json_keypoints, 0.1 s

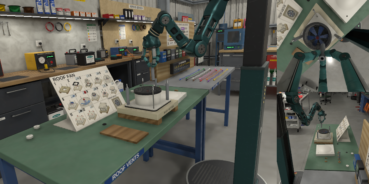R 330 348 1086, 1 -1 -100, -96 -27 0, 11, tips 0 -15 152, 12 7 151, -11 6 151. Base. Camera -268 1293 1233, 58 -77 -26, -81 -58 -6
{"arm": {"points": [329.1, 348.8, 1205.7, 344.8, 352.0, 1085.8, 315.1, 343.8, 1085.6], "thumb": [0.0, -15.5, 151.6], "index": [11.5, 6.6, 150.9], "middle": [-10.7, 6.2, 151.2]}, "base": [0.0, 0.0, 0.000]}

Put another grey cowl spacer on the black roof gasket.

{"arm": {"points": [301.4, 390.9, 1216.6, 310.7, 394.8, 1096.6, 292.4, 386.7, 1096.6], "thumb": [0.0, -0.2, 143.5], "index": [-5.6, -4.4, 139.9], "middle": [7.4, -4.9, 139.2]}}
